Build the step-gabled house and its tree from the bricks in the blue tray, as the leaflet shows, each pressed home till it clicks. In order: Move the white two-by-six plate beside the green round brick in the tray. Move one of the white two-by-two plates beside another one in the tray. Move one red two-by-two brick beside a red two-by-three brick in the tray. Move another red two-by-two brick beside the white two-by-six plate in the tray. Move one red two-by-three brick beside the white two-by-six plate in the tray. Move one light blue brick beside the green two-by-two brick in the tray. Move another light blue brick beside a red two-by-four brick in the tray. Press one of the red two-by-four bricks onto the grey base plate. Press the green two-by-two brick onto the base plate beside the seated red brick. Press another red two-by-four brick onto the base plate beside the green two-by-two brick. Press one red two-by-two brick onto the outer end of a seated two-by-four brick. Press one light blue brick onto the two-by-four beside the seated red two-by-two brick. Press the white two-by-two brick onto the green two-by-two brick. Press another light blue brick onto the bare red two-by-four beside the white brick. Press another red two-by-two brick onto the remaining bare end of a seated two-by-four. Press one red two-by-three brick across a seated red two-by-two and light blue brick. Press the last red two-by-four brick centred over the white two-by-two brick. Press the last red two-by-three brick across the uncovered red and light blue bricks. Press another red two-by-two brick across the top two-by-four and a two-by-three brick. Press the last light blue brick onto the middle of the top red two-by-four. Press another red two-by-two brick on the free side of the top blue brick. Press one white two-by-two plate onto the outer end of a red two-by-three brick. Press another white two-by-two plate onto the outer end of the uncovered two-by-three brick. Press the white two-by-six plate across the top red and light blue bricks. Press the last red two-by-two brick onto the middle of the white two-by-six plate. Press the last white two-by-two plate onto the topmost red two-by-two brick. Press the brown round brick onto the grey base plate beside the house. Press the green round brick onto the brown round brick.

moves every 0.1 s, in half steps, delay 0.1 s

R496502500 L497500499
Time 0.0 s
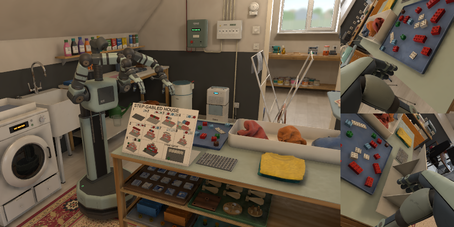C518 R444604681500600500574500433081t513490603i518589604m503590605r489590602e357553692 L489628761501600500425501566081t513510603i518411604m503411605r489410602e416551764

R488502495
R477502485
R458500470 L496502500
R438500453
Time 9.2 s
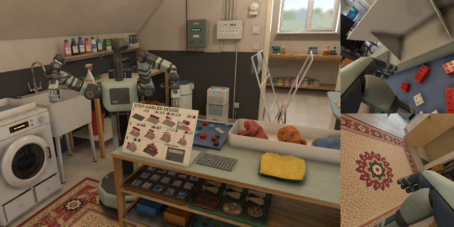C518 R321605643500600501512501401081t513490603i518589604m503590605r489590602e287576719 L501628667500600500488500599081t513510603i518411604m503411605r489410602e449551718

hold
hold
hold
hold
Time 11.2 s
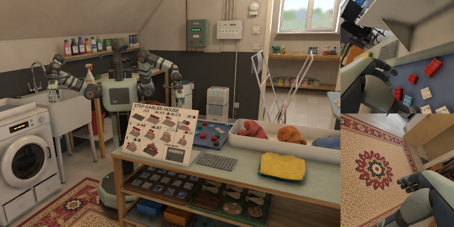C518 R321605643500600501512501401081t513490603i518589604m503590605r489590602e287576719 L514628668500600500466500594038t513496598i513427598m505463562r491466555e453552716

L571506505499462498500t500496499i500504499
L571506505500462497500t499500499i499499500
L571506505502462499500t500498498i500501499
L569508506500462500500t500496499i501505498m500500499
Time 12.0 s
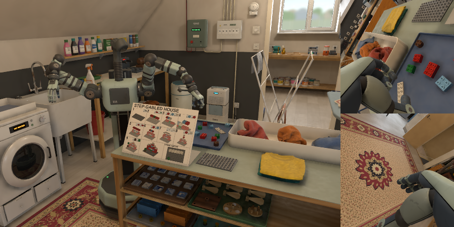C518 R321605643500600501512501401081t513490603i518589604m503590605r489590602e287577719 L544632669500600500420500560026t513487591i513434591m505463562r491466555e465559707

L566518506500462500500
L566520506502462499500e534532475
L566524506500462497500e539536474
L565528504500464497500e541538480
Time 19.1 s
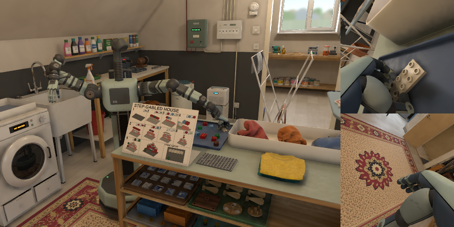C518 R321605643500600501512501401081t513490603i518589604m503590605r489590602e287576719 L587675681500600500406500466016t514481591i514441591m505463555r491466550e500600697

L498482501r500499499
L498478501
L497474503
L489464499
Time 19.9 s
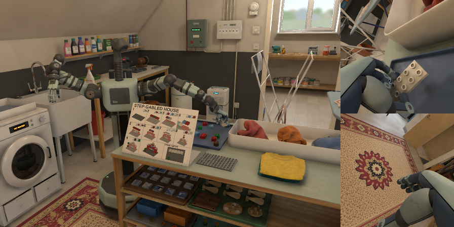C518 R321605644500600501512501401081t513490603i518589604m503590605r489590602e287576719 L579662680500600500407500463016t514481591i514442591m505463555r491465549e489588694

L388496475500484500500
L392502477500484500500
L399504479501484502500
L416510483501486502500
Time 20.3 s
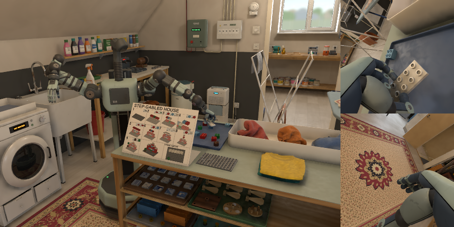C518 R321605643500600501512501401081t513490603i518589604m503590605r489590602e287576719 L556661674501600500412501452016t514481591i514442591m505463555r491465549e473581690

L434520486500490500500
L457526493500494500500
L479524497500496503500
L494516500
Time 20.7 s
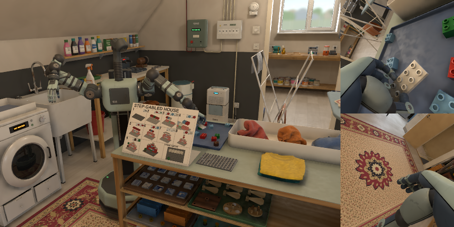C518 R321605643500600501512501401081t513490603i518589604m503590605r489590602e287576719 L544665672501600500416501446016t514481591i514442591m505463555r491465549e467581688

hold
L500504503
hold
hold
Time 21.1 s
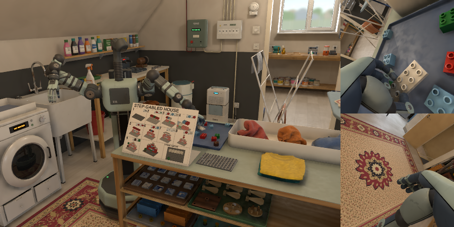C518 R321605643500600501512501401081t513490603i518589604m503590605r489590602e287576719 L543666671500600500416500445016t514481591i514442591m505463555r491465549e468582688

hold
hold
L501502502
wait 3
L497508503
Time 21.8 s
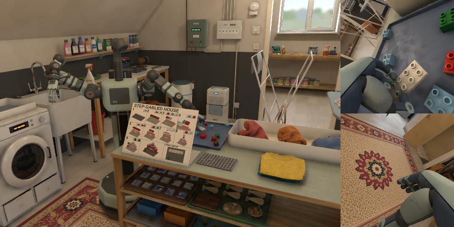C518 R321605643500600501512501401081t513490603i518589604m503590605r489590602e287576719 L544667671499600500416500445016t514481591i514442591m505463555r491465549e468582688

L495514504499500498500
L495524504
L497530503
L500530503t501497499i500504499
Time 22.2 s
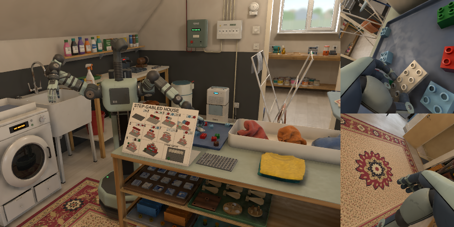C518 R321605643500600501512501401081t513490603i518589604m503590605r489590602e287576719 L543671672500600500416500445016t514481591i514442591m505463555r491465549e468584687

L500524500
L500518500
L498512501
hold
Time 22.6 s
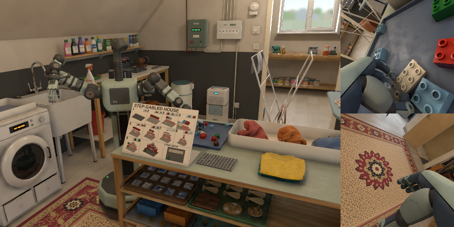C518 R321605643500600501512501401081t513490603i518589604m503590605r489590602e287576719 L543675671500600499416500445016t514481591i514441592m505463555r491465549e469586686

hold
L500506503
hold
Lt500498500i501504499
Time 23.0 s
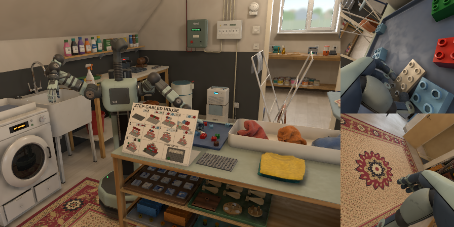C518 R321605643500600501512501401081t513490603i518589604m503590605r489590602e287576719 L543675671500600499416500445016t515481590i514441592m505463555r491465549e469586686

Lt500499500i500501500
Lt500501500i500499500
hold
Lt500502500i500499500
Li500499500
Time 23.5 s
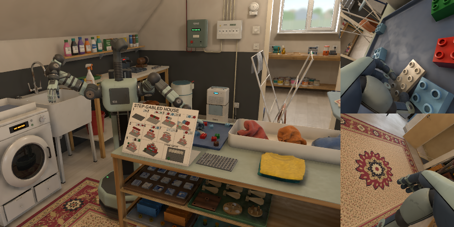C518 R321605643500600501512501401081t513490603i518589604m503590605r489590602e287576719 L543675671500600499416500445018t515482590i514440592m505463555r491465549e469586686

Lt499504500i499497500
Lt498507500i499492499m500500502r500501502
Lt497506500i498490499m500500505r500501504
Lt499503500i499491499m500500505r500501505
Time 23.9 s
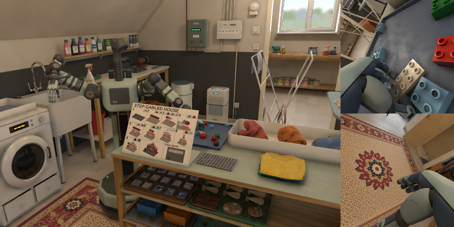C518 R321605643500600501512501401081t513490603i518589604m503590605r489590602e287576719 L543675672500600500416500445027t513488590i513433591m505463557r491466551e469586686

L500500503t500501500i499495500m500500505r500500504
L498490501i500500501r500500503
L498476501i500503501m500500502
L497458508500498500500
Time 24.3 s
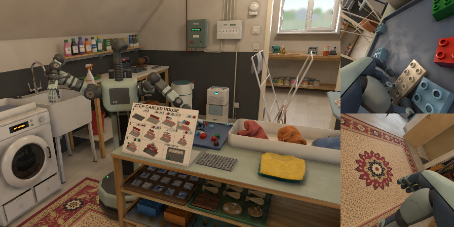C518 R321605643500600501512501401081t513490603i518589604m503590605r489590602e287576719 L543673672500600500416500445029t513489590i513430591m505463562r491466555e469585687

L493448519500494500500e476466513
L480458550500490500500i500501500e470460518
L468476579500488500500
L461490595500486500500
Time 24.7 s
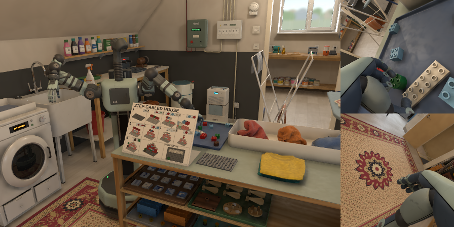C518 R321605643500600501512501401081t513490603i518589604m503590605r489590602e287577719 L539664682500600500420500440028t513489590i513432592m505463562r491466555e463576690

L461498598500486500500
L459500599500484500500
L462500597500484500500
L464502590501486502500
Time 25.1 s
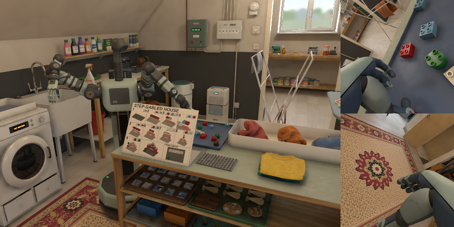C518 R321605643500600501512501401081t513490603i518589604m503590605r489590602e287576719 L531664702500600499427500432028t513489590i513432592m505463562r491466555e460569696

L468502581501488502500
L473504566500490500500
L478508551500492500500
L486512533
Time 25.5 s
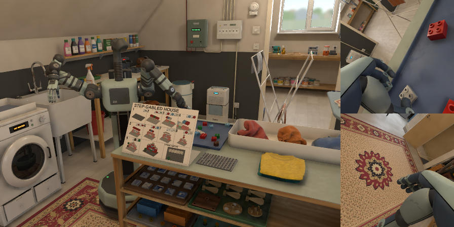C518 R321605643500600501512501401081t513490603i518589604m503590605r489590602e287576719 L525664717500600499432500426028t513489590i513432592m505463562r491466555e459565699

L495514518502496499500
L498512507
L500506503
hold
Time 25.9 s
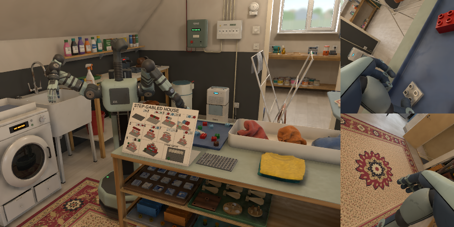C518 R321605643500600501512501401081t513490603i518589604m503590605r489590602e287576719 L524666719501600500434501425028t513489590i513432592m505463562r491466555e460566698

hold
L497508503498496501500
L494516502498492501500
L494528502501492502500
L497534503501492502500
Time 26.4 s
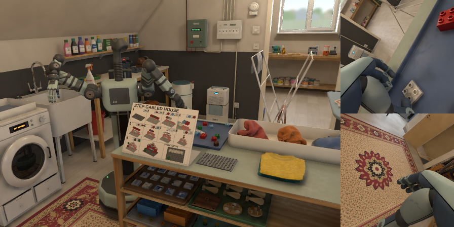C518 R321605643500600501512501401081t513490603i518589604m503590605r489590602e287577719 L523668719500600500436500423028t513489590i513432592m505463562r491466555e462568697

L498534501e511518485
L498528501e507516486
L498520501e503510492
L500514503e503504497
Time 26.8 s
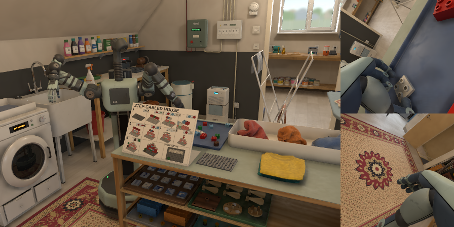C518 R321605643500600501512501401081t513490603i518589604m503590605r489590602e287576719 L523675719499600500439500421028t513489590i513432592m505463562r491466555e465572694

L500508503e498500501
Le497496503
hold
hold
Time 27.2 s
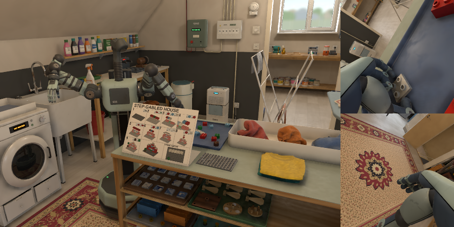C518 R321605643500600501512501401081t513490603i518589604m503590605r489590602e287576719 L523676719499600500438500421028t513489590i513432591m505463562r491466555e465573693

Lt500499500i500502500
Lt501495500i501505500
hold
Li501505500
Lt500498500i500505500
Li500505500
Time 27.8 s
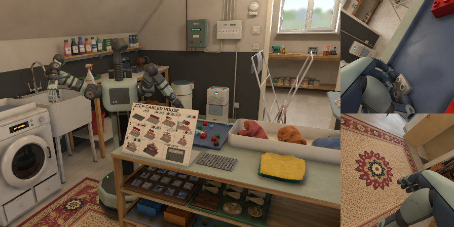C518 R321605643500600501512501401081t513490603i518589604m503590605r489590602e287576719 L523676719499600500438500421021t514484590i514438591m505463562r491466555e465573693

Lt500499500i500505500
Lt500498500i500504500
Lt500501500i500501500
Lt500498499i500502499m500500499r500500499
Lt500497499i500503499m500500497r500500497
Lt501495499i501504499
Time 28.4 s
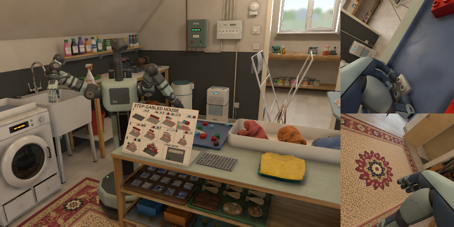C518 R321605643500600501512501401081t513490603i518589604m503590605r489590602e287576719 L523676719499600500438500421018t513483590i514442591m505463561r491466555e465573693

Lm500500497
Li501505499m500500497r500500498
Lt500497499r500500498
Lm500500497r500500498
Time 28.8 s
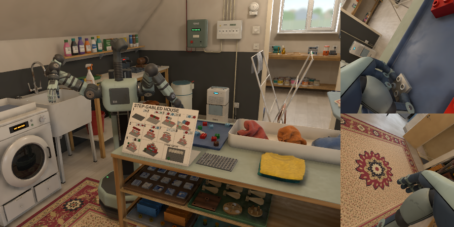C518 R321605643500600501512501401081t513490603i518589604m503590605r489590602e287576719 L523676719499600500438500421016t514482590i514442591m505463557r491466552e465573693

L501498502
L501492502m500500498r500499498
L500488503
L498484501
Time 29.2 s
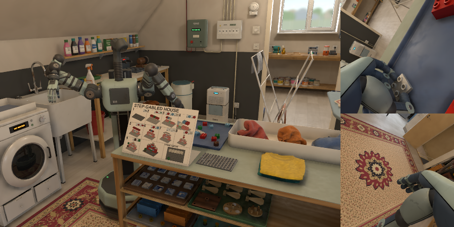C518 R321605643500600501512501401081t513490603i518589604m503590605r489590602e287576719 L523674719499600500439500421016t514481591i514442592m505463555r491465549e464571694

L498482501
L500476500
L498464491500502500500
L493456477500504500500
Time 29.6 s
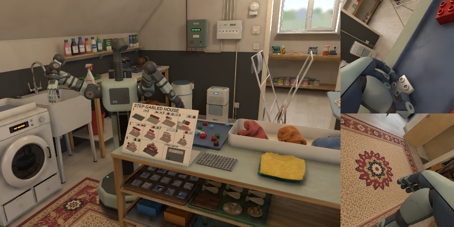C518 R321605643500600501512501401081t513490603i518589604m503590605r489590602e287576719 L523669719499600500438500421016t514481591i514442592m505463555r491465549e460567697

L484466448500506500500
L476480420500508500500
L474492406500510500500
L473500402500510500500
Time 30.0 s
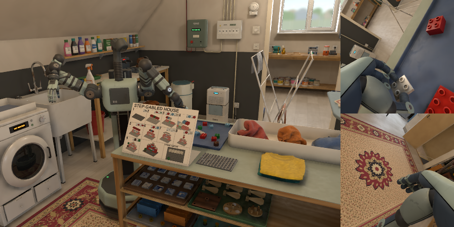C518 R321605644500600501512501401081t513490603i518589604m503590605r489590602e287576719 L519662706500600500434500425016t514481591i514442592m505463555r491465549e451566698

L472504405500510500500
L472504405500510500500
L472504405500510500500
L474504406497510500500
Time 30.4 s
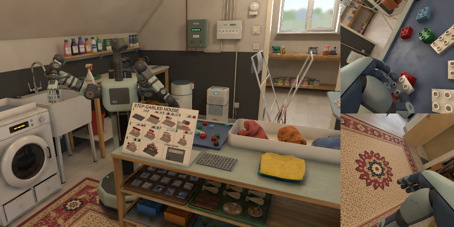C518 R321605643500600501512501401081t513490603i518589604m503590605r489590602e287576719 L513662684500600501429501430016t514481591i514442592m505463555r491465549e446570694

L477504413497510500500
L480506422500510500500
L483514438500508500500
L487520455
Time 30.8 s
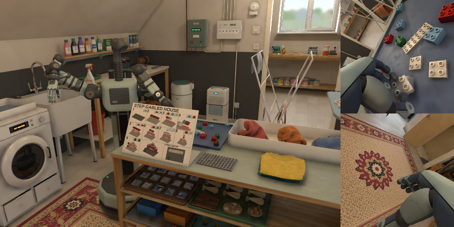C518 R321605643500600501512501401081t513490603i518589604m503590605r489590602e287576719 L508663666500600501424501435016t514481591i514442592m505463555r491465549e445575690

L493520477498504501500
L498518491
hold
L501506502
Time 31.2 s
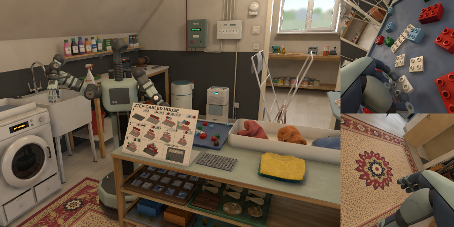C518 R321605643500600501512501401081t513490603i518589604m503590605r489590602e287577719 L506667661500600500423500437016t514481591i514442592m505463555r491465549e445578689

hold
hold
L500506500
L500514500499500498500e493510495
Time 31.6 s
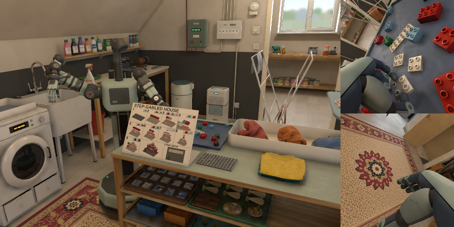C518 R321605643500600501512501401081t513490603i518589604m503590605r489590602e287577719 L506667661500600500423500437016t514481591i514442592m505463555r491465549e445578688

L501524502
L501528502
L501528502
L501524502
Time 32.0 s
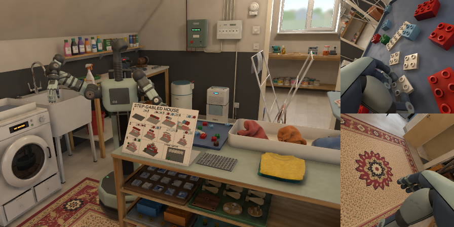C518 R321605643500600501512501401081t513490603i518589604m503590605r489590602e287577719 L506672661500600500423500437016t514481591i514442592m505463555r491465549e446582686

L501520502
L498512501
L498508501
hold
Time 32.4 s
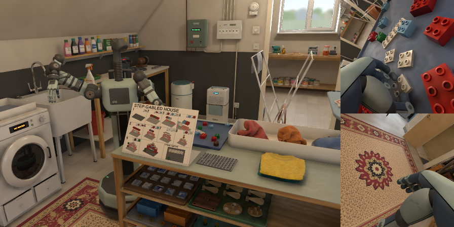C518 R321605644500600501512501401081t513490603i518589604m503590605r489590602e287577719 L507674660501600499423500436016t514481590i514442592m505463555r491465549e446583686

hold
Lt499499500i500503499
Lt500500501i500501500
Lt500501500i500499500
L500506503
Lt500502500i500499500
Lt500502500i500498500
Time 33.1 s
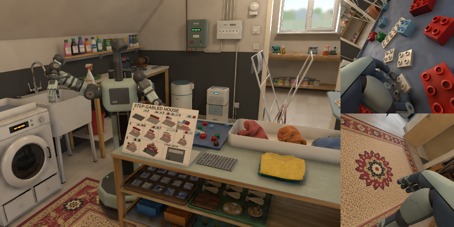C518 R321605643500600501512501401081t513490603i518589604m503590605r489590602e287577719 L507675660500600500423500437018t514482590i514440591m505463555r491465549e446583686

Lt499506501i499494500
Lt498507500i499491500m500500504r500501503
Lt498505500i499494500m500500505r500501505
Lm500500505
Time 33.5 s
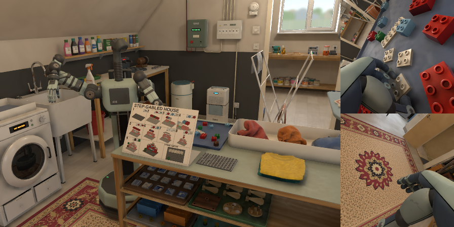C518 R321605643500600501512501401081t513490603i518589604m503590605r489590602e287577719 L506675661500600500423500437027t513488591i513433591m505463556r492466550e446583686

Lt501500500m500500504r500500504
Lm500500503
L501496502
L501488502
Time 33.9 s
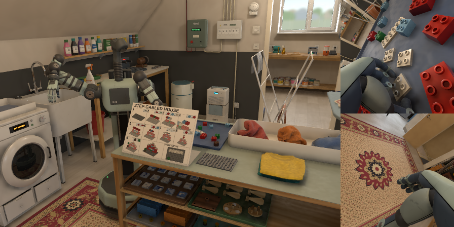C518 R321605643500600501512501401081t513490603i518589604m503590605r489590602e287577719 L506675661500600500423500437028t513489591i513432591m505463562r492466555e446583686

L498476501
L498462501
L501454502
L501456502
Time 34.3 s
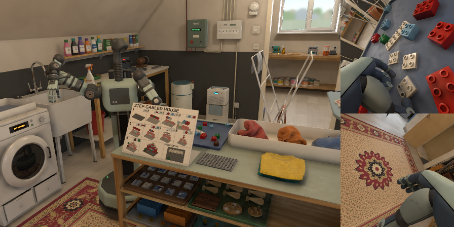C518 R321605643500600501512501401081t513490603i518589604m503590605r489590602e287577719 L506668660500600499423500437028t513489591i513432591m505463562r492466555e445578688

L501466502
L500478503
L501488502
hold
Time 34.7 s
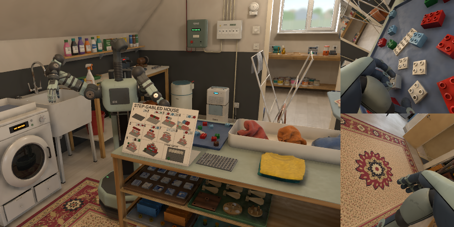C518 R321605643500600501512501401081t513490603i518589604m503590605r489590602e287577719 L506661660500600500423500437028t513489591i513432591m505463562r492466555e444576690

hold
L500502503
hold
Lt500501501i500499502m500500501
Lt501504506i500495508m500499510
Lt502511511i502487512m499491527
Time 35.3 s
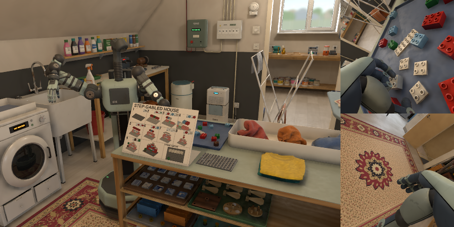C518 R321605643500600501512501401081t513490603i518589604m503590605r489590602e287577719 L506661661500600500423500437029t513489591i513431593m505463563r492466555e444576690

Lt499517512i504482510m499467540
Lt498516507i506486505m500450532
Lt500512501i505494501m501461516
Lt500505499i503498500m501475502
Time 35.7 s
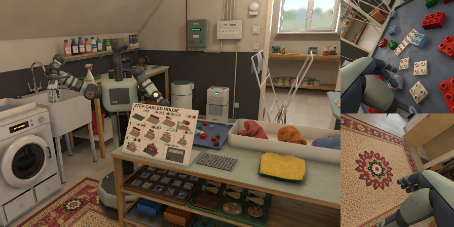C518 R321605643500600501512501401081t513490603i518589604m503590605r489590602e287577719 L506661661500600500423500437080t513508604i518411604m504420606r492466555e444576690

Lm501490499
hold
L504500505500502500500t499497501i500506501m500505500
L511498509500504500500t499493501i500510501m500510500
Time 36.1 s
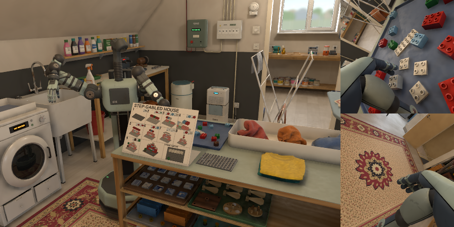C518 R321605643500600501512501401081t513490603i518589604m503590605r489590602e287577719 L507661661500600500423500437081t513510603i520411604m505411605r492466555e443575690

L523498520500510500500t500490501i500512501m500512500
L537500534500518500500t500489500i501511500m500511500
L554500546500524500500t500489500i501510500m500511500
L566502557500528500500t500489500i500505500m500505500
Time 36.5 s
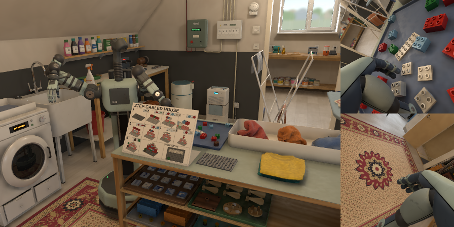C518 R321605643500600501512501401081t513490603i518589604m503590605r489590602e287577719 L513661666500600500417500445061t513499605i520425606m505425605r492466555e445574692

L574502563498532501500t500494500i500504500m500505500e524488506
L579502566498534501500t500495500i500503500m500503500
L579502566500534500500t500494500i500504500m500504500
L576500566500534500500t500499500i500501500m500501500
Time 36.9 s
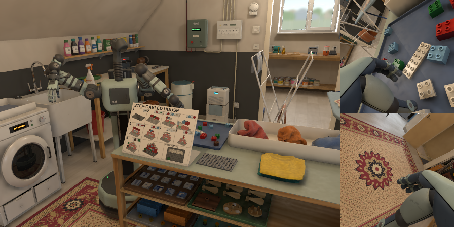C518 R321605643500600501512501401081t513490603i518589604m503590605r489590602e287576719 L529661679500600500406500466047t513490605i520431605m505431605r492466555e453571693

L576500566500534500500t500497500i500502500m500502500
L578500565499534498500t500501500i500500499m501500500
L572502562500532500500i500501500m501500500
L566502557500528500500i500499500m500499500
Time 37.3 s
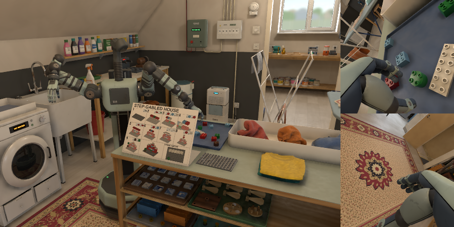C518 R321605643500600501512501401081t513490603i518589604m503590605r489590602e287577719 L546661693500600500400500491043t513488605i520433605m506433605r492466555e469569698

L556502549500524500500
L544504538500520500500
L529508527499516498500
L517510517499510498500
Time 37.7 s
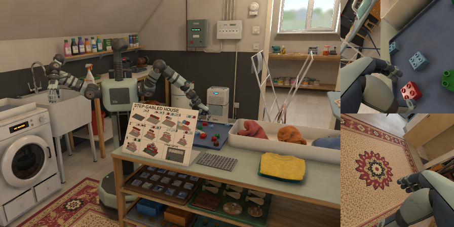C518 R321605644500600501512501401081t513490603i518589604m503590605r489590602e287576719 L557661702500600500400500508044t513489605i520432605m505432605r492466555e481568704

L507510508500506500500
hold
hold
hold
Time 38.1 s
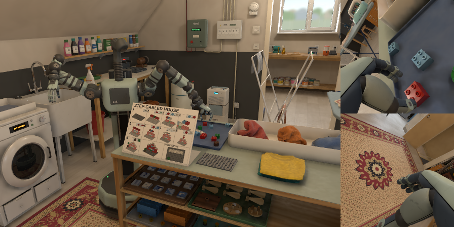C518 R321605643500600501512501401081t513490603i518589604m503590605r489590602e287576719 L559663703500600500401500512044t513489605i520432605m505432605r492466555e483569705

hold
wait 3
L494504502
L493510504499502498500
L493520504499504498500
